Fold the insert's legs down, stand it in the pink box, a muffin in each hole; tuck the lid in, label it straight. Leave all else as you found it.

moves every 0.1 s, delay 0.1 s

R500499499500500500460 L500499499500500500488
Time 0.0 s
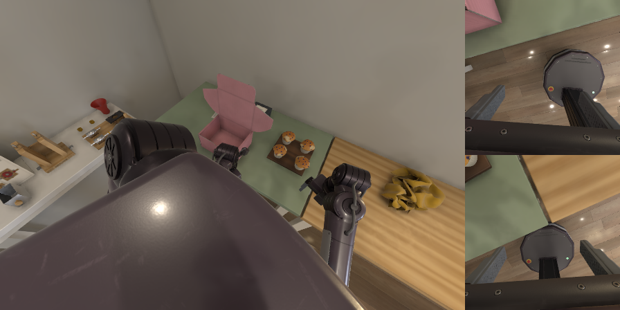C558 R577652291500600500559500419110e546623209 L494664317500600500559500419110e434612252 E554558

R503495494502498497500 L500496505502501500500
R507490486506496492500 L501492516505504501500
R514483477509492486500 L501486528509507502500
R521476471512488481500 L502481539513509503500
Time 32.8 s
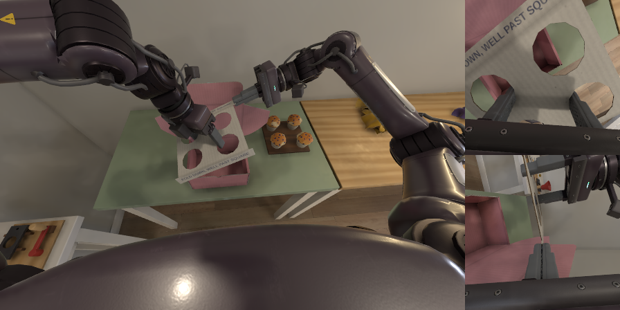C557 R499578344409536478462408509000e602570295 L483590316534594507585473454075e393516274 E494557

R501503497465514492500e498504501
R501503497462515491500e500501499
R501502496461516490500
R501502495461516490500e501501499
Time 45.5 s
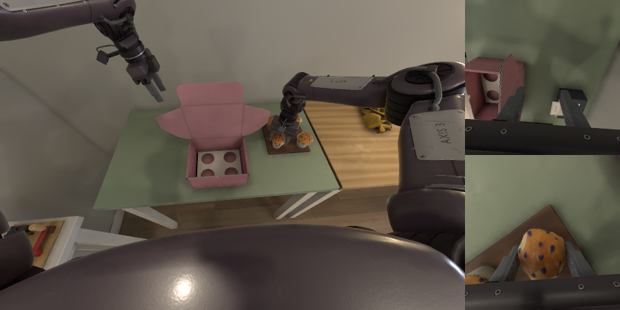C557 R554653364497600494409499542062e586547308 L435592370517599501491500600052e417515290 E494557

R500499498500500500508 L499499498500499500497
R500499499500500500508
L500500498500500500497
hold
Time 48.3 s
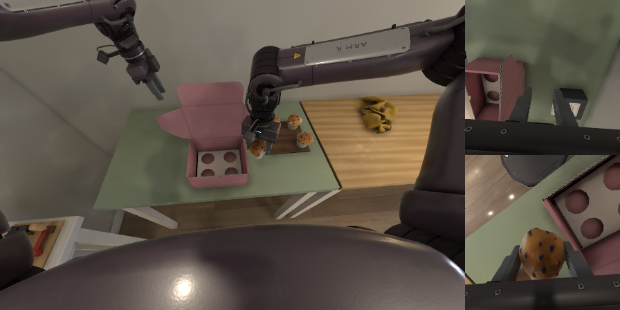C557 R519620328506600492409509541059e579523305 L435592370517599501491500600031e418515290 E494557

R454507489500501500500e458506511
R464508490e467508508
R477506493
R489503496
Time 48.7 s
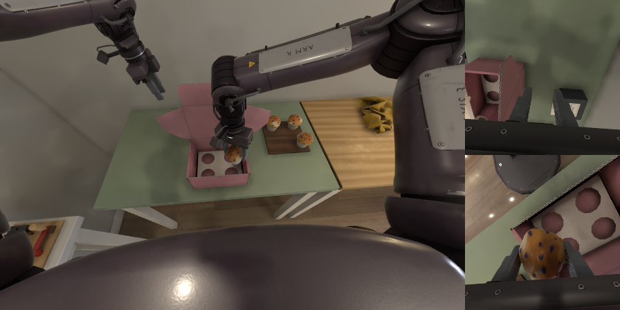C557 R499622323507599491410510542059e560524310 L435592370517599501491500600031e418515290 E494557

R498501498500501500500
R502499499
R502499499500500500500
hold
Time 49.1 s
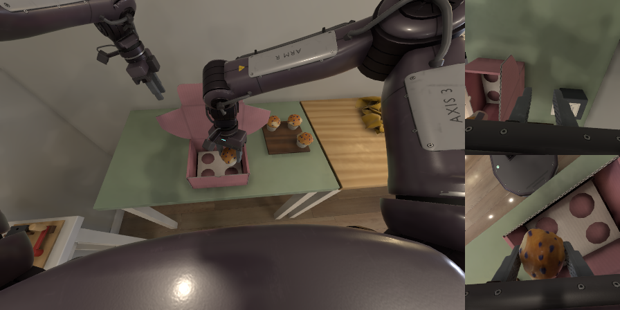C557 R497623323507599491410510542059e558524310 L435592370517599501491500600031e418515290 E494557

hold
R502499500
hold
hold
hold
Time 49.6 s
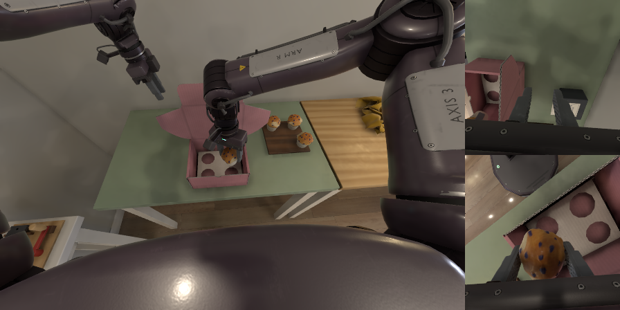C557 R497623323507599491410510542059e559524310 L435592370517599501491500600031e418515290 E494557

R501508499
R501518500
R501527500500501500500
R500532499
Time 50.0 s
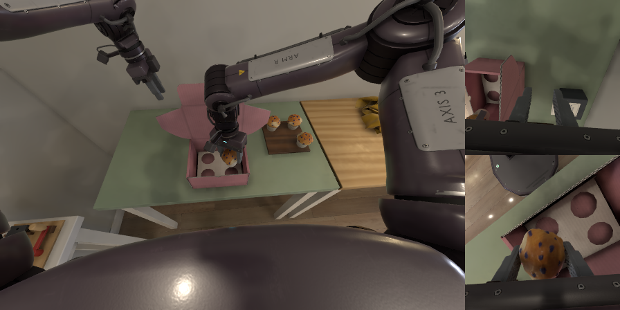C557 R497627324507599491410510542059e558526311 L435592370517599501491500600031e418515290 E494557

R500535498
R501534498
R501530499e493518504
R501524499e491512502
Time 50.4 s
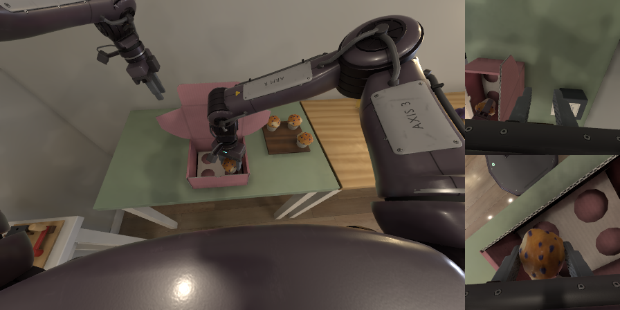C557 R497642323507599491410510543059e555536314 L435592370517599501491500600031e418515290 E494557

R501519499e494512502
R501515499e496512502
R501513498e495509501
R501511499500500500520
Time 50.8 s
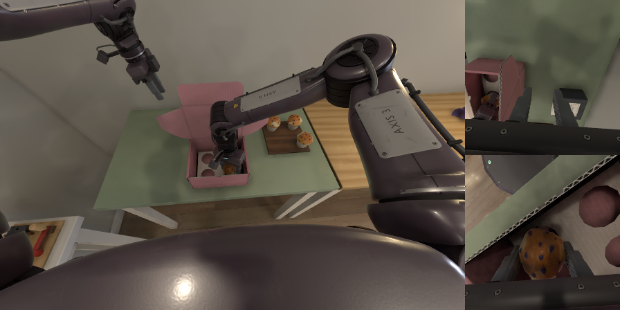C557 R497653323507599491410510543059e552542315 L435592370517599501491500600031e418515290 E494557

R501506499
hold
hold
hold
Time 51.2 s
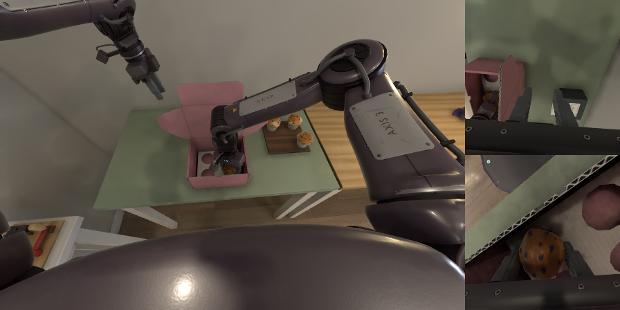C557 R497655323507599491410510543059e552542315 L435592370517599501491500600031e418515290 E494557

hold
hold
hold
R500488499
R500474499
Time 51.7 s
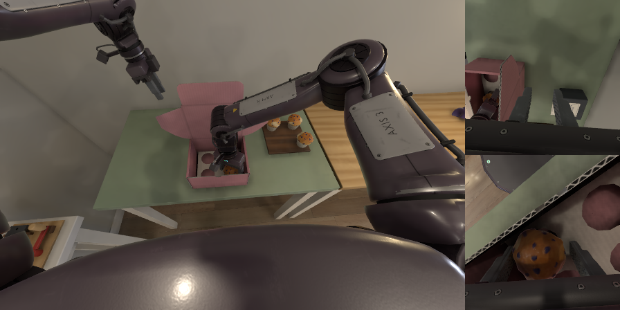C557 R497655323507599491410510543079e552542315 L435592370517599501491500600031e418515290 E494557

R501462499
R502455499500500500507
R505454500501503500500
R510459501501507500500
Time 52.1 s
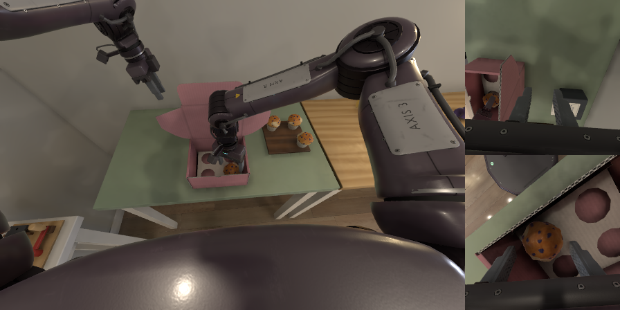C557 R497640324507599491410510543079e556533313 L435592370517599501491500600031e418515290 E494557

R526474505500517501500e530486493
R541490510501527501500e544497493
R548498512502531501500e549505491
R550499511502532501500e548506487
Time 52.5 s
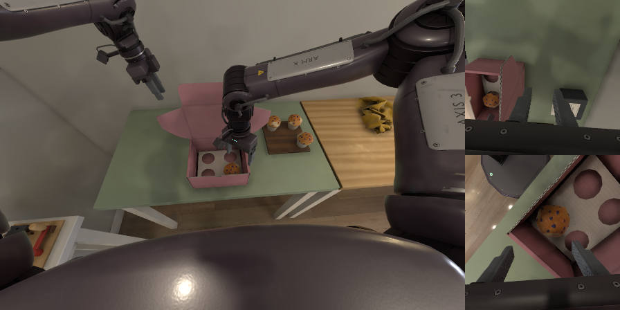C557 R510628327503600492428508569086e576528309 L435592370517599501491500600031e418515290 E494557

R548498511501532501500
R547499512502531501500
R546501513502531501500
R546502514502532501500
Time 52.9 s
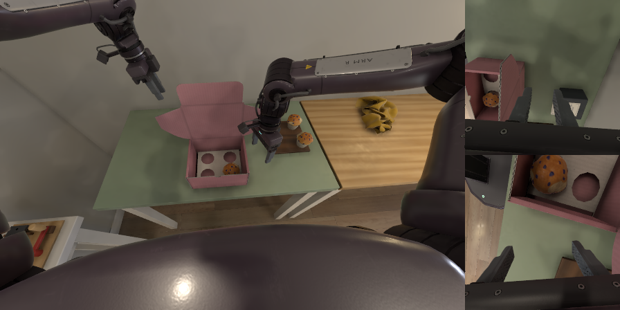C557 R529628332498600494463505593086e591531303 L435592370517599501491500600031e417515290 E494557

R545502517502532501500e527508482
R544502519502532501500e522507483
R543502521502532500500e516507487
R542501521502532500500
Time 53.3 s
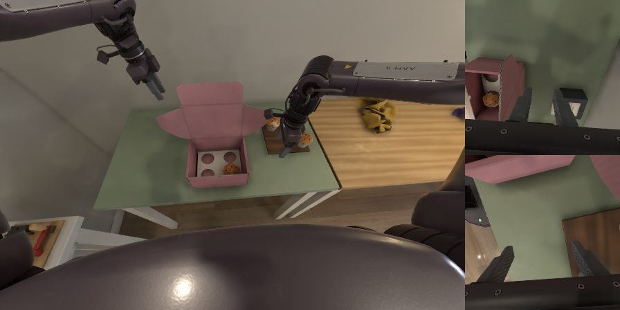C557 R549629340494600499512502599086e605535293 L435592370517599501491500600031e417515290 E494557

R541501523503531500500
R540503524503531499500
R538506524503532500500
R536510524503532501500
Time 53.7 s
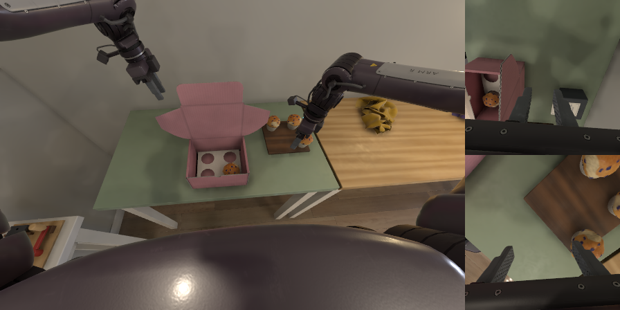C557 R567630351495600505557499582086e610538288 L434592370517599501491500600031e417515290 E494557

R533516522502531501500e497507505
R528519520502529502500
R520516515501522502500
R513511509501515501500
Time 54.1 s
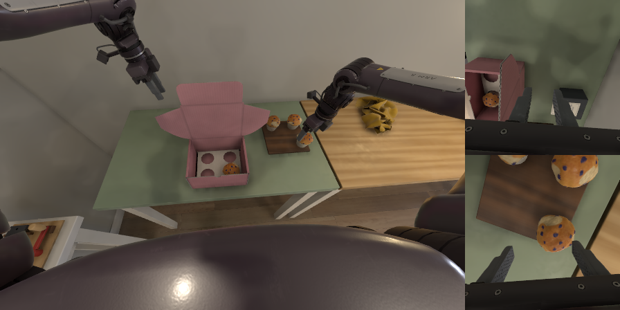C557 R582637361496599510589499546086e611542288 L434592370517599501491500600031e417515290 E494557

R505504504501508500500
R501500500
hold
hold
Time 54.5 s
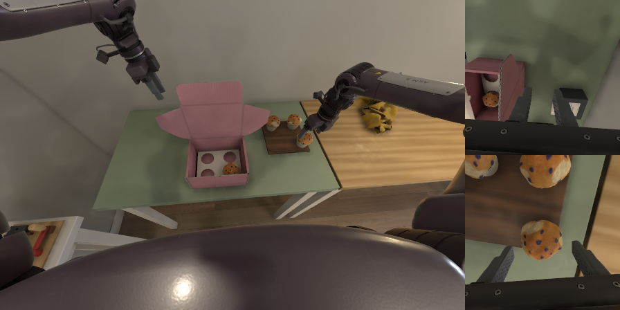C557 R586640364496599511594500533086e610544289 L434592370517599501491500600031e417515290 E494557

hold
hold
R498499498
R497498498
hold
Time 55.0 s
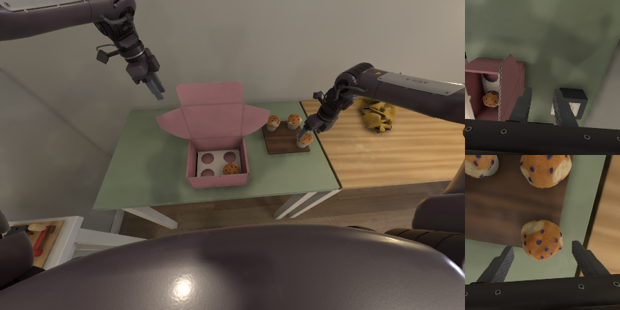C557 R586640364496599511594500533086e610544289 L434592370517599501491500600031e417515290 E494557

hold
hold
R499507500
R499515502
R499520503
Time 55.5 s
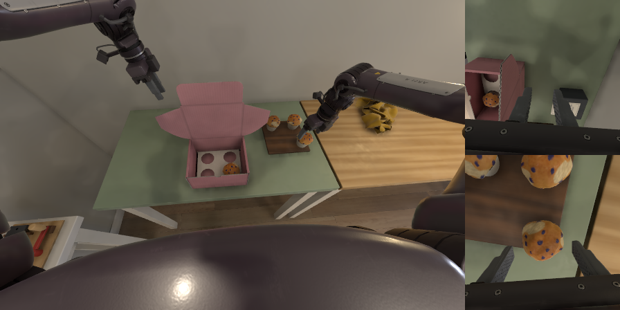C557 R585641364496599511594500533086e610544290 L434592370517599501491500600031e417515290 E494557

R499521502
R499519501
R499515501
R499508500
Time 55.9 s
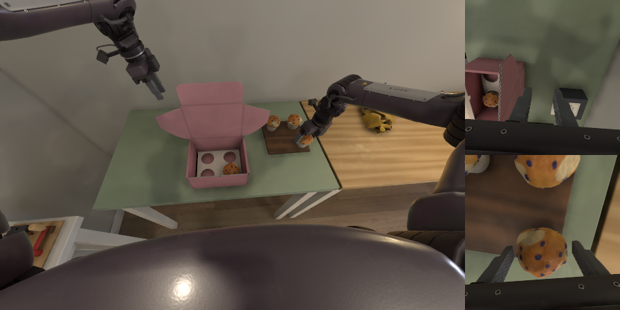C557 R585652366496599511594500533086e607549293 L435592370517599501491500600031e417515290 E494557

hold
hold
R499498498500500500497
R499498498500500500496
hold
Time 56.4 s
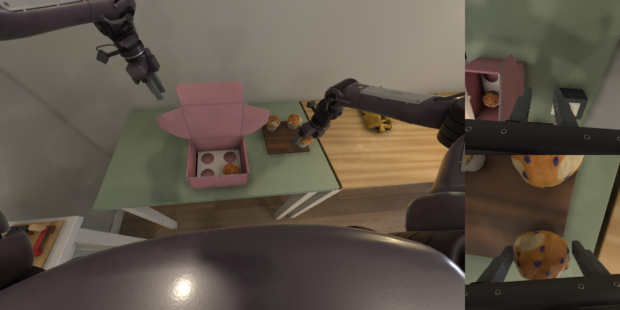C557 R585653366496599511594500533086e607550294 L434592370517599501491500600031e417515290 E494557

hold
R499499499
R499499499500500500497
hold
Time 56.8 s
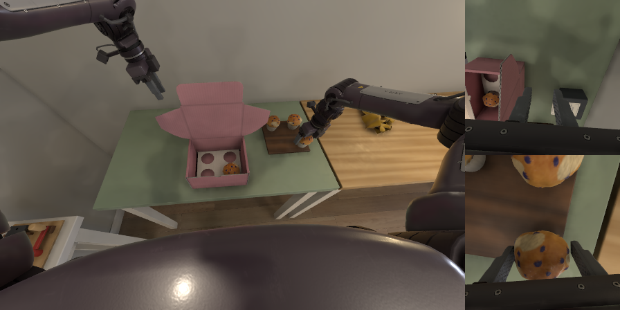C557 R585653366496599511594500533079e607550294 L434592370517599501491500600031e417515290 E494557

R499499499501500500497
hold
R500499498500500500497
hold
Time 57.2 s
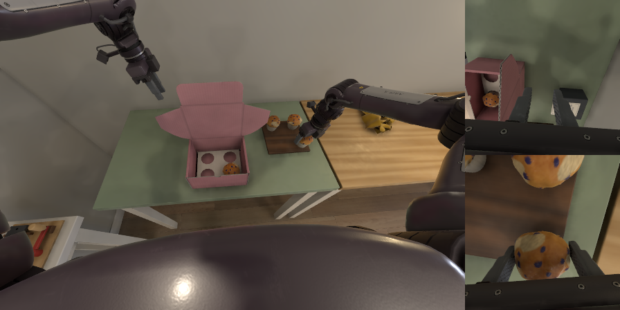C557 R585653366496599512594500533074e607550293 L435592370517599501491500600031e417515290 E494557

R499498498500500500497
hold
hold
R499499499500500500497
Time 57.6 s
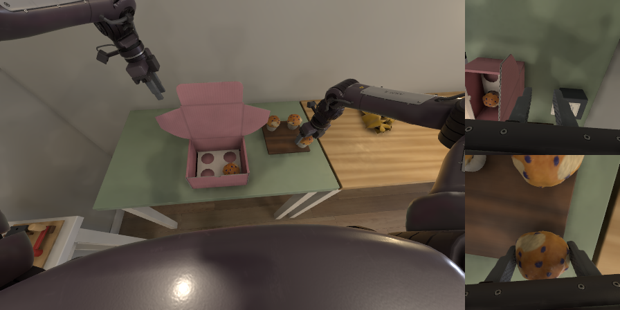C557 R585653366496599512594500533071e607550293 L434592370517599501491500600031e417515290 E494557

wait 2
R499499499500500500497
hold
R500497499
R500489499500500500497
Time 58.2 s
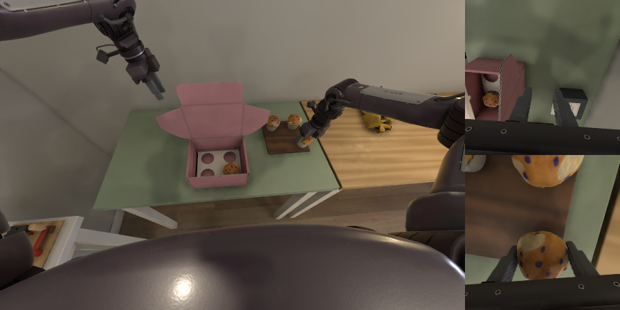C557 R585653366496599511594500533067e607550293 L434592370517599501491500600031e417515290 E494557

R497480498e500490500
R487476493500501499500e501489499
R477476487500502499497e500490499
R467478483500502499500e499491500
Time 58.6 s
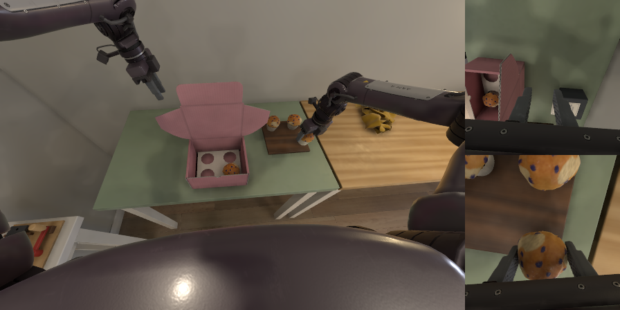C557 R583647365496599511594500533065e608547292 L434592370517599501491500600031e417515290 E494557

R460480480500502498500e496492503
R457481479501502498500e493492506
R456482479501502499497
R457482480500502499496
